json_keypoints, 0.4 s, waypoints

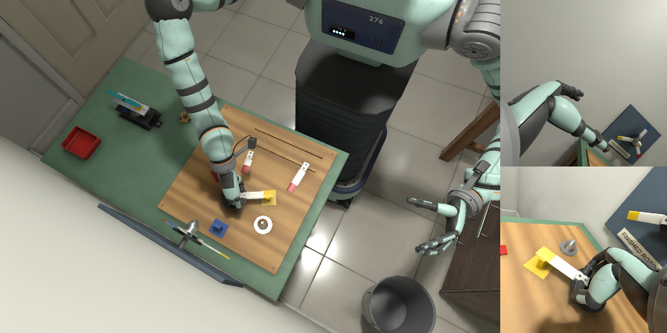R 558 -101 28, -9 16 -98, 89 46 -1, 6, tips 14 26 90, 15 51 91, 5 37 57. L 473 284 178, 48 -87 12, -86 -49 -12, 81, tips 13 10 103, 18 -89 104, 3 -89 105. Base. Camera 722 124 867, -27 -27 -92, -48 87 -11
{"right": {"points": [568.9, -120.5, 145.9, 546.2, -107.3, 28.1, 569.0, -95.6, 27.8], "thumb": [14.2, 25.8, 90.0], "index": [15.0, 50.9, 91.2], "middle": [5.4, 37.3, 56.6]}, "left": {"points": [416.0, 388.4, 163.7, 430.0, 259.3, 171.4, 516.8, 308.7, 183.7], "thumb": [12.7, 10.3, 103.3], "index": [17.8, -89.0, 104.3], "middle": [3.4, -89.5, 105.3]}, "base": [0.0, 0.0, 0.000]}

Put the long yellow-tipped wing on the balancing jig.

{"right": {"points": [563.1, -119.1, 159.6, 541.1, -106.6, 41.4, 567.6, -92.4, 41.8], "thumb": [14.2, 22.4, 90.2], "index": [15.0, 54.2, 91.4], "middle": [5.4, 37.5, 55.9]}, "left": {"points": [416.6, 388.6, 163.5, 430.6, 259.4, 171.1, 517.4, 308.8, 183.4]}, "base": [0.1, 0.2, 0.000]}
